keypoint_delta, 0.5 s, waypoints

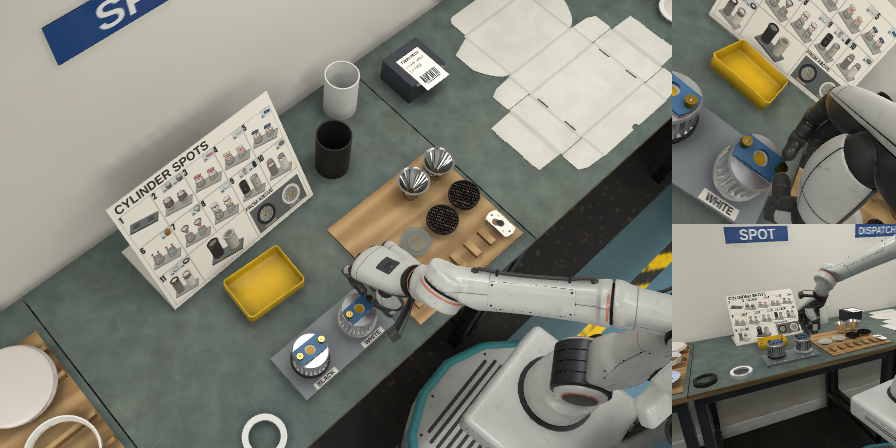R 136 1477 566, 2 100 -1, -73 2 69, 7, tips 24 46 154, 25 87 157, 9 62 105, -14 57 94, -30 56 84. Base. Camera 1566, 4 89 45, 100 -4 0

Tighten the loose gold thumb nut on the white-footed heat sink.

R501499501497500512493499489t500500500i500500500m500500500r500500500l500500499 B500500500
